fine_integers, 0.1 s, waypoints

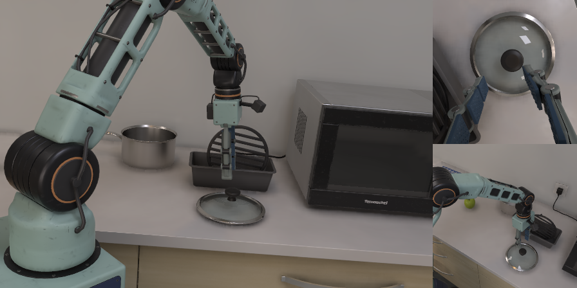R 560 95 114, 8 -8 -99, -82 -57 -1, 57. Camera -295 -630 537, 70 64 -31, 69 -72 9
55950,9461,11441,27463,-14333,1652,5732

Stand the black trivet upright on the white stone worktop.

56551,16014,14983,26474,-12886,5457,5735
